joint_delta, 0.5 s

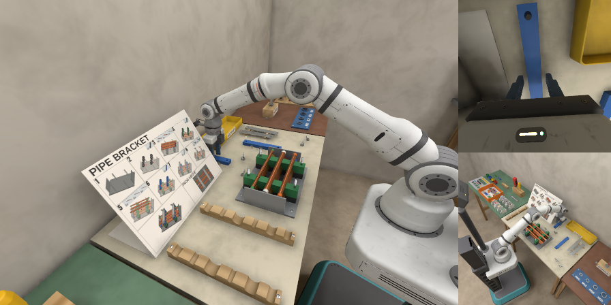R joints -8 57 60 0 62 -6, 757 99 28, 1 0 -100, 25 -97 1, 46. Torso joints 491. Base. Camera 185 661 558, 55 -63 -54, -77 -64 -4

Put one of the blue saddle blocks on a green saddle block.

R500510503500487500500 B500500500
